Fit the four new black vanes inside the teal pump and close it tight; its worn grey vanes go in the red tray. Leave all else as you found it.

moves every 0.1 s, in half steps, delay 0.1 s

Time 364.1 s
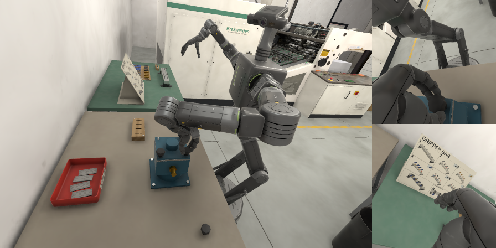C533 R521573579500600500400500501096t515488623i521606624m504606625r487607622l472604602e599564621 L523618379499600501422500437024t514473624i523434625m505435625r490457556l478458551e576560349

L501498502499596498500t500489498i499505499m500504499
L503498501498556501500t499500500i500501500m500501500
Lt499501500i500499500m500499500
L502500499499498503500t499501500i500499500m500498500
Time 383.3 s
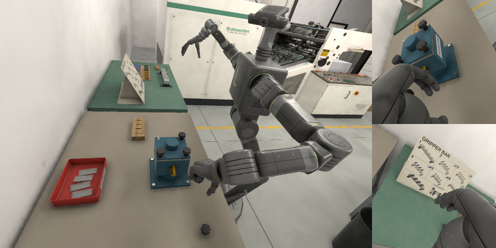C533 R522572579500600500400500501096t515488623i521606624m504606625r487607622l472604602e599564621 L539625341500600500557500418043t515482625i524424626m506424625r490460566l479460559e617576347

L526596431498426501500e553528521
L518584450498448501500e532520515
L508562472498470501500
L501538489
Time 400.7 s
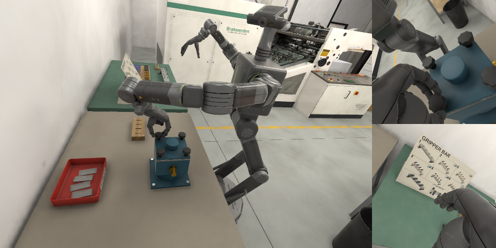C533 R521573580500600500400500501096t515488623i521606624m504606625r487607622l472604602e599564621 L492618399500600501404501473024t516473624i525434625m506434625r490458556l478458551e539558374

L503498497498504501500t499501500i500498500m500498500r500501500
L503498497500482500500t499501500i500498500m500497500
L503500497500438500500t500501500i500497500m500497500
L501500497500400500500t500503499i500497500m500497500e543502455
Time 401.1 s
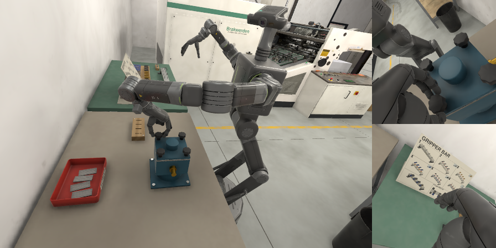C533 R521573580500600500400500501096t515488623i521606624m504606625r487607622l472604602e599564621 L492618399500600500405500469030t514476624i525431625m506431625r490458556l478458551e538557375

L503498497500382500500
L503498497500380500500t500502500m500498500r500500501l500501501
L501496497501378502500r500502503e591502429
L502496499501378502500i499499501r500501506l500501504
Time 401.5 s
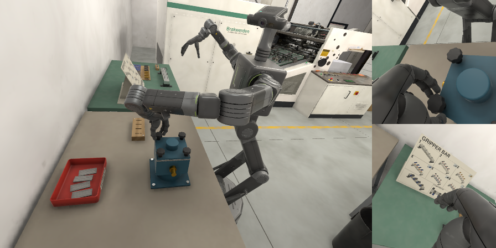C533 R521573580500600500400500501096t515488623i521606624m504606625r487607622l472604602e599564621 L492619399501600499460499408035t515478624i525429625m506428625r490459557l478459551e550559363

L503496501503382501500r500501504
L503498501503390501500r500500503l501501506e593502456
L501496502501402504500r500500502
L499496503501414504500r500500502l501501504
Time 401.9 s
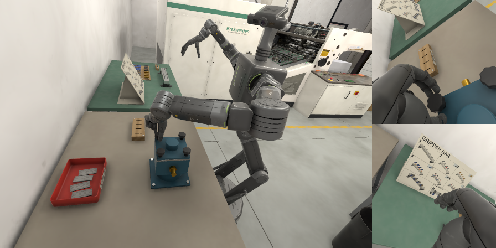C533 R521573579500600500400500501096t515488623i521606624m504606625r487607622l472604602e599564621 L493618398501600499543499410036t515479624i524428626m506428625r490460562l478460557e569559352

L499498503503420501500r500500502
L500498500502424499500r500500502
L500500500500426500500r500500502
L500500500500426500500
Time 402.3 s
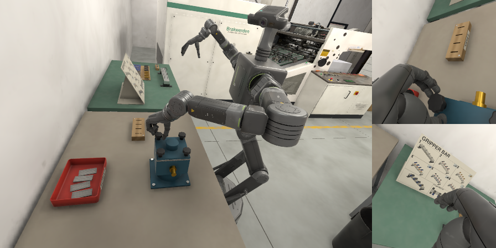C533 R521573580500600500400500501096t515488623i521606624m504606625r487607622l472604602e599564621 L493618399500600500585500448036t515479624i524428626m506428625r490460565l479461560e580560348

L498498501500426500500
L498498501500422500500
L498498501500420500500e461478515
L497498499500414500500
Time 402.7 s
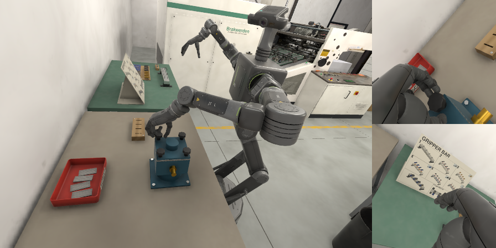C533 R521572580500600500400500501096t515488623i521606624m504606625r487607622l472604602e599564621 L493618399500600500600500502036t515479624i524428626m506428625r490460566l479461560e578559348

L497498499500402500500
L498500501500392500500
L496500501500386500500e398468561
L498500501499380498500
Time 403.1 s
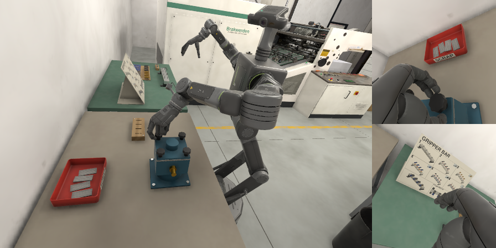C533 R521573580500600500400500501096t515488623i521606624m504606625r487607622l472604602e599564621 L493618399499600501572500569036t515479624i524428626m506428625r490460566l479461560e564554355

L500500500499380498500
L500500500499378498500t500496500i500506499m500504500e422500566
L502500499499378496500e435486567
L502500499501398497500t500496500i500506500m500504500e455474556
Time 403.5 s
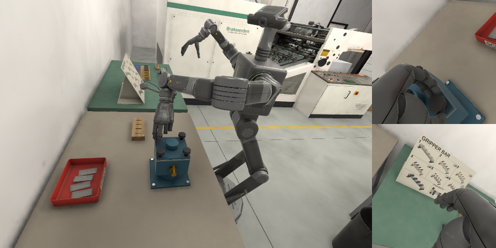C533 R521573580500600500400500501096t515488623i521606624m504606625r487607622l472604602e599564621 L492618399499600500491500600031t515477624i524431625m506430625r490460566l479461560e545551369

L500498500500446500500t500501500i500504500m500505500
L502498499500484500500i500499500
Lt501498500i499502500m500501500
Lt501488498i499506499m500504498r500499498l500500498
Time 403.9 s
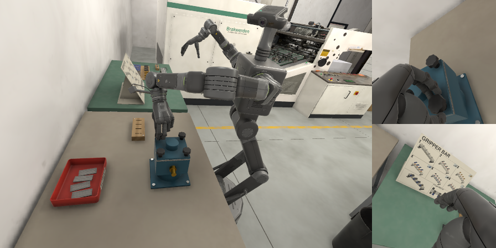C533 R521573580500600500400500501096t515488623i521606624m504606625r487607622l472604602e599564621 L492618399500600499457501590029t515477624i524433625m506433626r490460566l479461560e539548376

L502500499500518500500t501486497i499507498m500505497r500500497l501500497
L502500499500564500500i499507498r500500497e523488478
L501498497500602500500t501487497i499508498m500506498r500500497l501499497
L501498497500618500500t501486497r500500497e558488446
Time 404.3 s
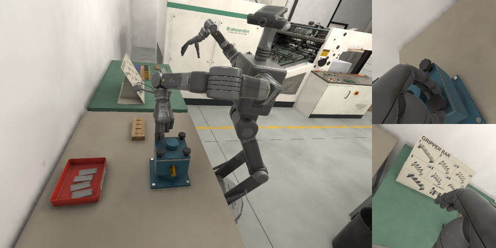C533 R521573580500600500400500501096t515488623i521606624m504606625r487607622l472604602e599564621 L492618399500600499487501599025t515474624i524434625m506434625r490460563l479461557e541547374

L501500497502620499500t501484496i499509498m499507498r500500497l500500498
L502500499502618499500t501482495i499510497m499508497r500500497l500500498e586530427
L502500499500616500500t501481494i499511496l500500498
L501500497500614500500r500499498l500499498
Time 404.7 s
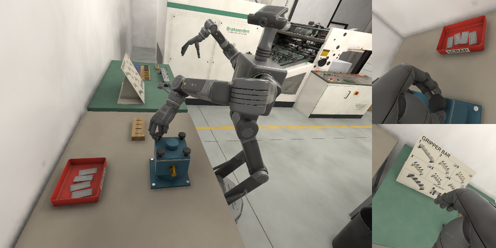C533 R521573580500600500400500501096t515488623i521606624m504606625r487607622l472604602e599564621 L492618399500600500569500573024t515473624i524434626m506434625r490460559l479460554e556548361

L502500499500608500500r500499498l500499498
L502498499501596502500
L501498497503584501500e555520481
L499500498502580499500t500483495i498512497m500509497r500499499l500499499
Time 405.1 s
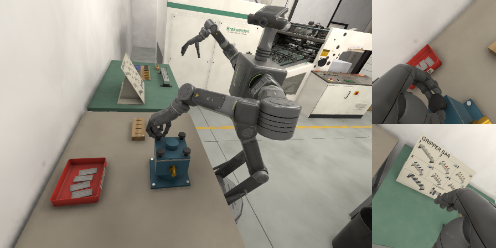C533 R521573579500600500400500501096t515488623i521606624m504606625r487607622l472604602e599564621 L492618399500600499600500505024t515472624i524434625m506434625r490459557l478459552e575556350

L500500500502576499500
L502498499502572499500
L499498498500572500500r499498499e496512499
L499500498500574500500
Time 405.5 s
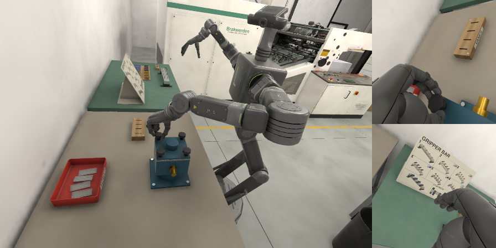C533 R521573580500600500400500501096t515488623i521606624m504606625r487607622l472604602e599564621 L492618399500600500587500451024t514473624i524434625m506434625r490458556l478458551e580558348

L502500499500576500500
L500500500500578500500
L499500498499588498500
L501500497499600498500
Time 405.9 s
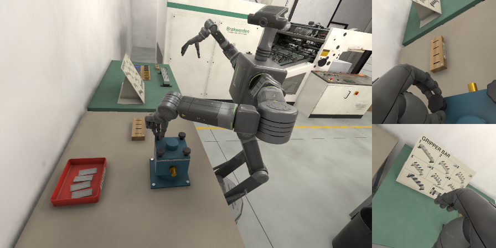C533 R521573580500600500400500501096t515488623i521606624m504606625r487607622l472604602e599564621 L492618399500600500546500411024t514473624i524434625m506434625r490457556l478458551e574560350

L499500498500610500500e411496543
L500500500500616500500
L502500499500618500500e407496563
L502500499500620500500
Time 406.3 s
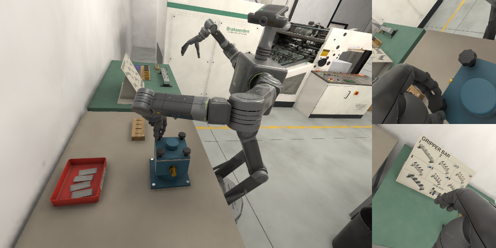C533 R521573580500600500400500501096t515488623i521606624m504606625r487607622l472604602e600563621 L492619399500600501467501406024t514473624i524435625m506434625r490457556l478458551e556559358

L502500499498622501500e420492571
L502500499498620501500
L502498499498596501500t501490498i499505499m500504499
L502498499497554499500t500499500i500499500m500499500
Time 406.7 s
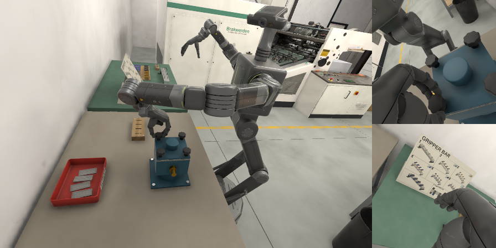C533 R521573580500600500400500501096t515488623i521606624m504606625r487607622l472604602e599564621 L492619399500600501406501465024t515474624i524435625m506435625r490457556l478458551e540558372

Lt499500500i500499500
L501500497498498501500t499501500i500498500m500498500
L501500497499466503500t499501500i500498500m500498500e510500486
L501500497499422503500t499502500i500498500m500497500
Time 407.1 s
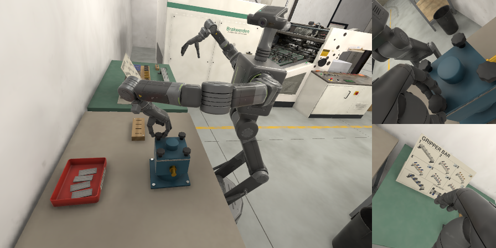C533 R521573580500600500400500501096t515488623i521606624m504606625r487607622l472604602e599564621 L492619399501600500403501475028t515476624i524432626m506432625r490457556l478458551e538558375

L503498497500392500500t499504500i500497500m500496500e552504446
L503500497502380499500t500502500i500497500
L503498497501378502500i500497500r500501502l500501501e583500430
L503496497501378502500t501500500r500502506l501502505
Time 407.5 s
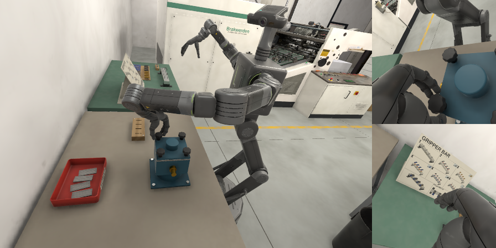C533 R521573580500600500400500501096t515488623i521606624m504606625r487607622l472604602e600564621 L492619399500600500450500414035t514478624i524429626m506428625r490457556l478458551e547559365

L502496499501382502500i499499500r500502504l500502504
L500498500501386502500r500501506l500500504e594500452
L501498502501394502500m501499500r500501505l501501504
L501496502503408501500r500501505l501501504
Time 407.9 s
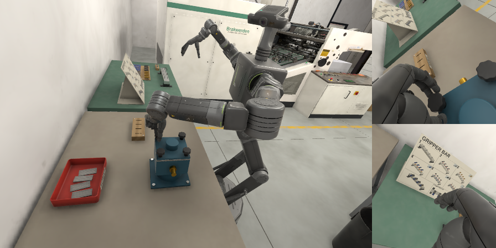C533 R521573579500600500400500501096t515488623i521606624m504606625r487607622l472604602e600564621 L492619398500600499533499405036t515478624i524428626m506428625r490459562l478460556e567559353

L501496502503418501500r500500502
L501498502501424502500r500500501
L501498502501426502500
L500498500500426500500
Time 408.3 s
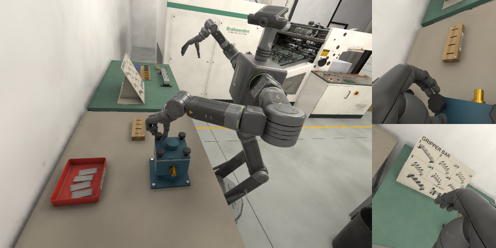C533 R521572580500600500400500501096t515488623i521606624m504606625r487607622l472604602e599564621 L493619399500600500581500441036t515478624i523428626m507427625r490460566l479461559e579560348

L500500500500426500500
L498500501500422500500
L497498499500418500500
L497498499500412500500
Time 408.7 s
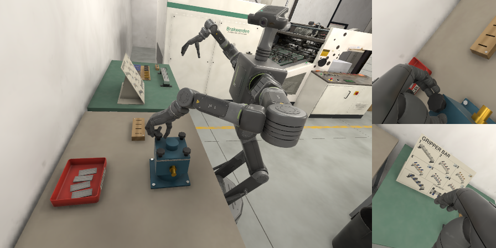C533 R521573580500600500400500501096t515488623i521606624m504606625r487607622l472604602e599564621 L493619399500600500600500494036t515478624i523428626m507427625r490460566l479461559e579560348

L498498501500400500500
L496500501500390500500
L496500501500384500500e396474556
L498500501499380498500
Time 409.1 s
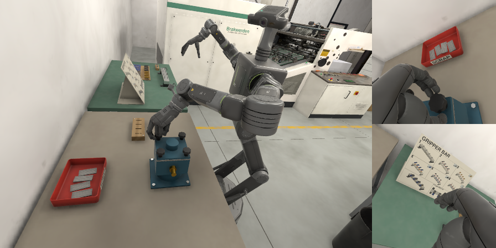C533 R521573580500600500400500501096t515488623i521606624m504606625r487607622l472604602e599564621 L493619399499600501577500564036t515478624i523428626m507427625r490460566l479461559e566557353

L499498498499380498500
L502500499499378498500t500497500i500503500m500503500e419482569
L502502499499380496500t500495500i500506500m500505500e429462575
L500498500499388498500e446458567
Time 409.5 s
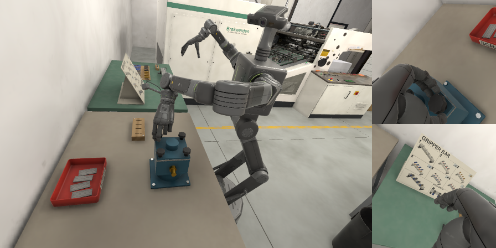C533 R521573580500600500400500501096t515488623i521606624m504606625r487607622l472604602e599564621 L492619399499600500498500600033t515477624i523429626m507429625r490460566l479461559e546554367

L500496500500430500500t500501500i500506500m500505500
L501496497500472500500i500501500m500505500
Lt501496499i500503499m500502499
Lt501486497i499506498m499504498r500500498l500499498
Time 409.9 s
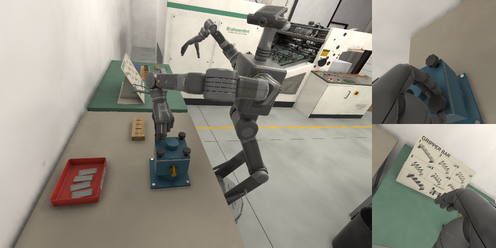C533 R521573580500600500400500501096t515488623i521606624m504606625r487607622l472604602e599564621 L492619399500600499456501590029t515477624i524434626m507433626r490460566l479461559e539549376

Lt501483496i499508498m499506497r500500497l501500497
Li499507498r500500497l501499497
L502498499500526500500t501484496i499508498m500506498r500500497l501499498
L502498499502572499500t501484496i499509498m500507498r500500497l501499498e526486475
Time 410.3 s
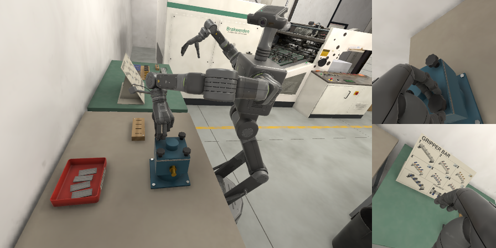C533 R521573580500600500400500501096t515488623i521606624m504606625r487607622l472604602e599564621 L492619399500600499458501591025t515474624i524434625m506434625r490460563l479460556e539549376

L503498497502602499500t501484496r500500497l500500498
L503498497500612500500t501482495i499510497m500508497r500500497l500500498
L502500499500614500500t501480494i498511497m500509497r500499497l500500498e569500440
L502500499500614500500t501479494l500499498e585522429
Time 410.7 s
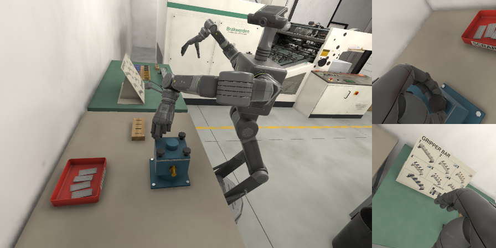C533 R521573580500600500400500501096t515488623i521606624m504606625r487607622l472604602e599564621 L492619399500600500532500595024t515474624i524435625m506434625r490460559l479460553e547547368

L502500499500614500500r500499498l500499498
L501500497500612500500t501480494i498512496r500499498
L501500497503608501500
L501500497503598501500
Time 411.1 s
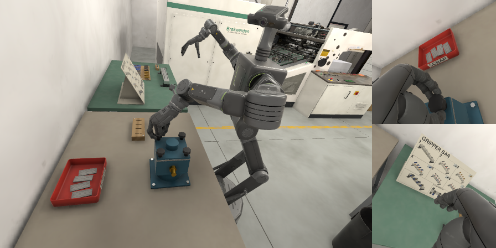C533 R521573580500600500400500501096t515488623i521606624m504606625r487607622l472604602e599564621 L492619399500600499592500540024t515473624i524434626m506434625r490458557l478459551e566553354

L501500497500590500500r499498499l500499500
L501500497500582500500
L501500497502574499500e525506492
L501500497502570499500
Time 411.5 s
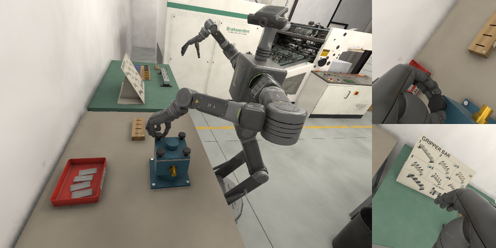C533 R521573580500600500400500501096t515488623i521606624m504606625r487607622l472604602e599564621 L492619399500600499597500475024t515473624i524434625m506434625r490457556l478458551e579559348

L501500497502570499500
L501500497502572499500e486512502
L501500497501572497500
L501500497501580497500
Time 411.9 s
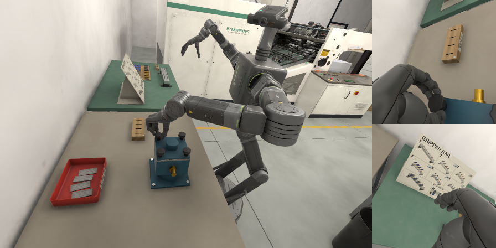C533 R521573580500600500400500501096t515488623i521606624m504606625r487607622l472604602e599564621 L492619399499600499571500429024t515473624i524434625m506434625r489457556l478458551e579560348

L499500498501588497500
L499500498501594497500
L501500497501604497500e415492542
L502500499501612497500t500481494
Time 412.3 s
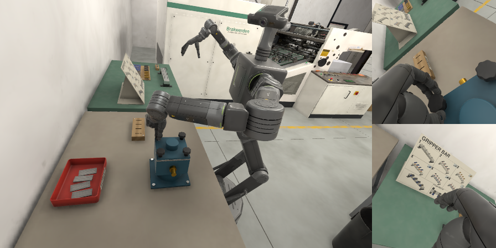C533 R521573580500600500400500501096t515488623i521606624m504606625r487607622l472604602e599564621 L492619399499600500511500401024t515473624i524434625m506434625r489457556l478458551e567560352

L500500500499614498500
L500500500500614500500e413500565
L500500500500614500500
L502500499499602498500t500487497i499507498m500506498e441492558
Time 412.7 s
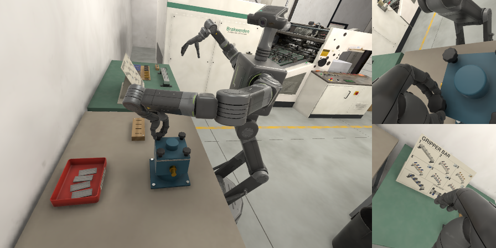C533 R521573580500600500400500501096t515488623i521606624m504606625r487607622l472604602e599564621 L492619399500600501433500426024t515473624i523435625m506434625r489457556l478458551e548560364

L502498499499564498500t500497500i500502500m500501500
L502498499498528501500t500501500i500499500m500499500
L502500499500502500500i500498500m500498500
L502500499500478500500t500501500i500498500m500498500
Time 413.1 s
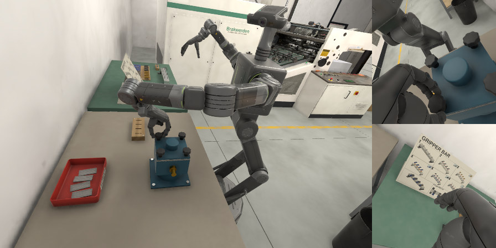C533 R521573580500600500400500501096t515488623i521606624m504606625r487607622l472604602e599564621 L492619399500600500409500458027t515475625i524433626m506433625r489457556l478458551e540559372

L502500499500434500500t500502500i500497500m500497500
L501498497500396500500t500504500i500495500m500496500r500501502l500501501e562500443
L503498497500382500500r501504504l501502505
L503498497501378502500t500501500m500498500r500501505l500501503
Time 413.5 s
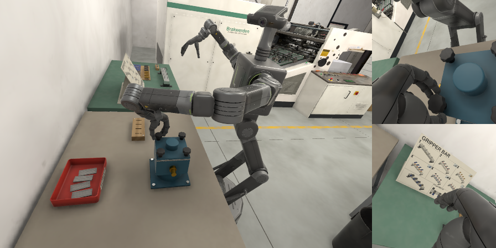C533 R521573580500600500400500501096t515488623i521606624m504606625r487607622l472604602e599564621 L492619399501600500445500417035t515478624i524429625m506429625r490458557l478459552e546559366

L502498499501378502500m500499500r500501503l501502504e601504435
L502496499501382502500r500499504l501502503
L501496502503394501500l501501504
L501498502503404501500r500499503l500500502
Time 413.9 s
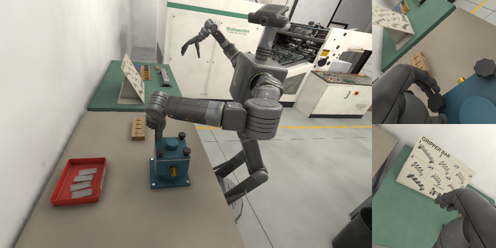C533 R521572579500600500400500501096t515488623i521606624m504606625r487607622l472604602e600563621 L492619398500600499528499404036t515479624i524427625m506428625r490459562l479461557e566560353

L501496502501414502500t500494500i500505500m500505500r500501503l500500502
L501496502501422502500
Re500502500 L500498500501426502500t500495500i500505500m500505500e529494493
L498500501500436500500t500495500i500501500m500500499
